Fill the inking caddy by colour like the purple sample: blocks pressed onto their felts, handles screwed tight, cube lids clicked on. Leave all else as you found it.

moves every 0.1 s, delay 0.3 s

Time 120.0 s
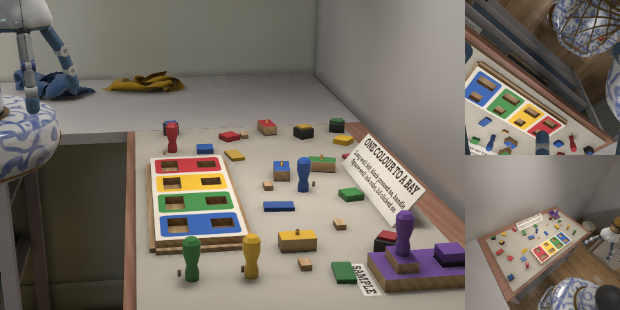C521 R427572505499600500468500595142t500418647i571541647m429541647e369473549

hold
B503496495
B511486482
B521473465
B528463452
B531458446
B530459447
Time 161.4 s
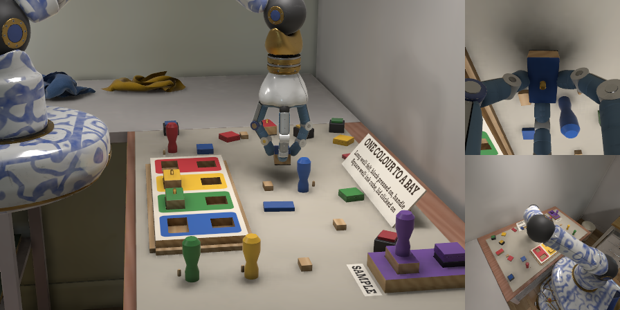C521 R524615561499600500585501447029t500478646i520512645m481511645e459516594

R500496466500453500500e509485472
R500506466500453500500e511489472
R500514466500453500500e514494472
R500519467500454499500e516497472
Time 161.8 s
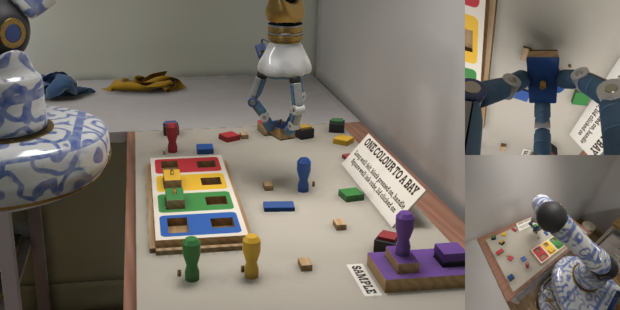C521 R524602551498600500600502494029t500478646i520512646m481511645e458505586

R500523470500457499500m521488488e516501474
R499524474500463499500e516504477
R500520482500475500500
R500514491500487500500
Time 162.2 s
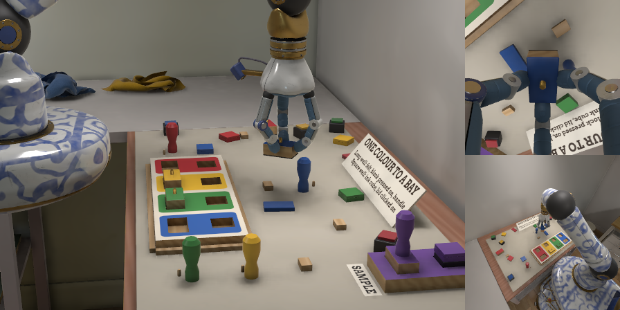C521 R523607537499600501581500559029t500478646i520512646m481511645e464502573

R500507497500495500500
hold
R500500500
hold
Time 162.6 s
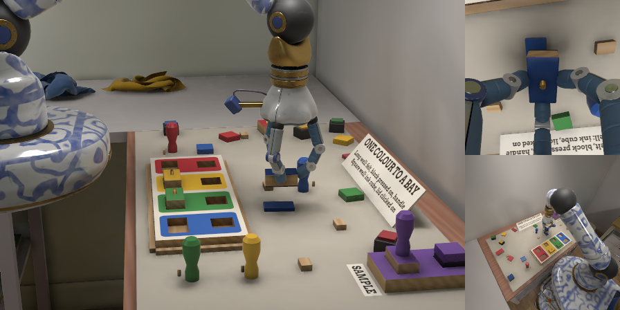C521 R523615529499600502552499585029t500478646i520512646m481511645e469504566

R499500500499500500500
R499502499
R499505498499500501500
R498510497499500502500
R498513497498500502500
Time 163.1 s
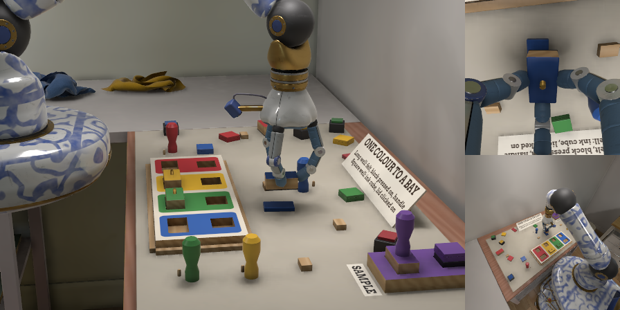C521 R523616528499600501551500586029t500478646i520512646m481511645e469504566

R499513497i478483486m520488489
R500510499
R500508499
R500508500
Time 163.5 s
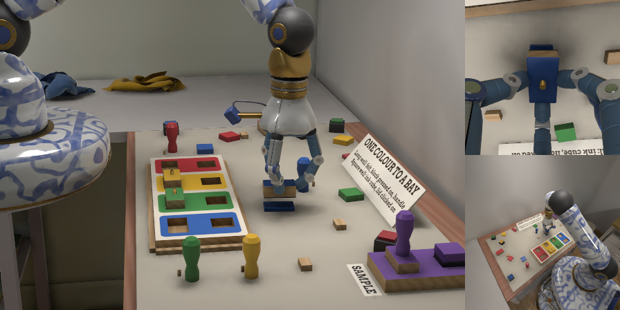C521 R522620527496600499551502586029t500478646i520512646m481511645e471507566

R500508500
R500508501
R500509501
R500507501i476487486m521488487
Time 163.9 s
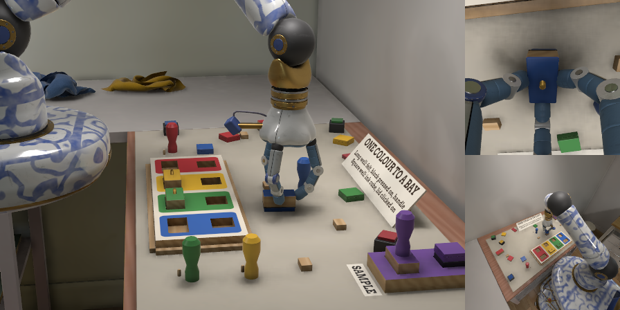C521 R522624527496600499551503586029t500478646i520511645m481511645e473509566

R500500500
R499491500
R499484500e494493503
R499480501
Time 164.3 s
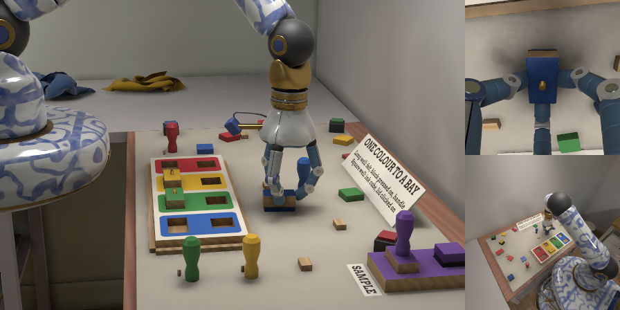C521 R522624527496600499551503586028t500478646i520511645m482511644e473509566

R500487500
R500495500
R500499500500500501500
hold
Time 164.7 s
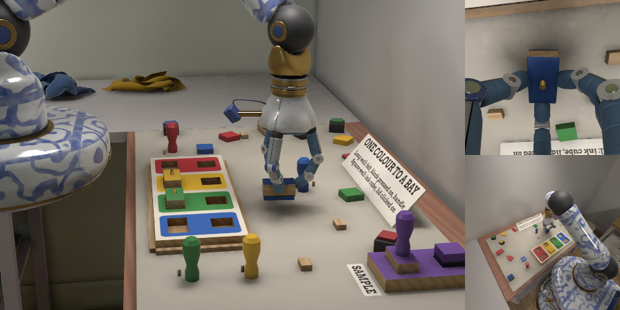C521 R522618527497600499551503586028t500478646i520512645m481510644e471506567

hold
R497496498500503500500
R493492495500507500500
R483491489501516499500t500519491i477485487m522488488
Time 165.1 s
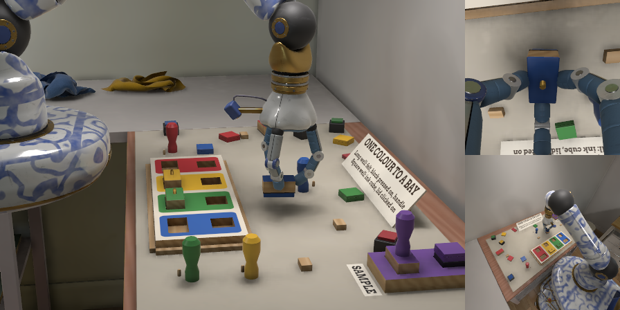C521 R522617527496600499551503586028t500478646i520512645m481510644e470506567

R474491483501525499500
R467492477501533500500e490489499
R461494474501538501500e492491499
R458497473501541501500e493492497
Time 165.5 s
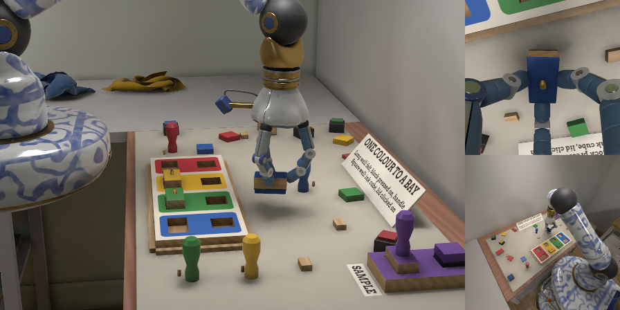C521 R517614524497600500565502576028t500478646i520512645m481511644e468503566

R458498472500542501500e495493494
R459500472500541501500e499496493
R460502473501540501500e503498491
R464505475501536501500e506502490
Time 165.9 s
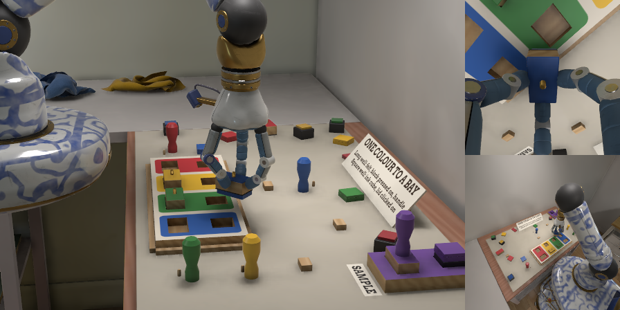C521 R500612513497600502596502529029t500478646i520512646m482511644e464498565

R470507480501530502500
R479508486500520502500
R488508492500511501500
R495505497
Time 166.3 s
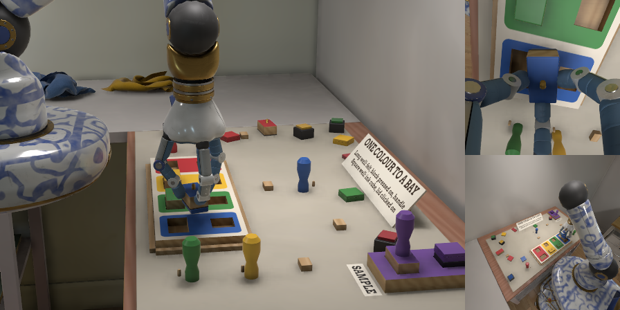C521 R484613503498600504596503474029t500478646i520512646m482511644e465497561

hold
hold
Ri476485485
hold
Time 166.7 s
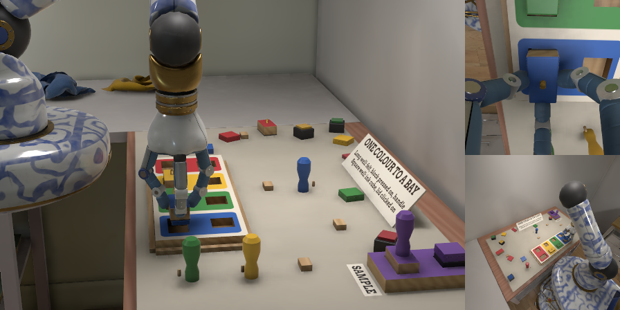C521 R479616500497600505592504460029t500478646i520512646m482511644e467499557

R500501498499501500500
R499503497499502499500
R498504497499502499500
R498504498
R499505499
R500506500
